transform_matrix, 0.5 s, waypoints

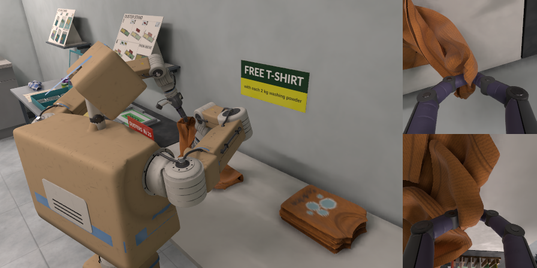R 458 29 867, 6 37 -93, -98 18 0, 3, tips 0 -10 144, 0 9 144. L 599 171 1011, 36 -13 -92, 52 85 8, 1, tips 0 10 144, 0 -7 144. Base. Camera -428 -670 1579, 72 53 -44, 57 -82 -5
right matrix: -0.166 -0.984 0.063 0.458 -0.914 0.177 0.365 0.029 -0.371 0.003 -0.929 0.867; gripper: 0.003; thumb: 0.000 -0.010 0.144; index: 0.000 0.009 0.144
left matrix: -0.774 0.523 0.357 0.599 0.513 0.848 -0.132 0.171 -0.372 0.081 -0.925 1.011; gripper: 0.001; thumb: 0.000 0.010 0.144; index: 0.000 -0.007 0.144
base: 0.000 0.000 0.000

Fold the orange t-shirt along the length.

right matrix: -0.166 -0.984 0.062 0.448 -0.911 0.177 0.373 0.010 -0.378 0.006 -0.926 0.921; gripper: 0.000; thumb: 0.000 0.012 0.131; index: 0.000 -0.023 0.123
left matrix: -0.882 0.350 0.316 0.581 0.319 0.936 -0.146 0.178 -0.347 -0.028 -0.937 1.038; gripper: 0.000; thumb: 0.000 -0.013 0.131; index: 0.000 0.024 0.123
base: 0.000 0.000 0.001
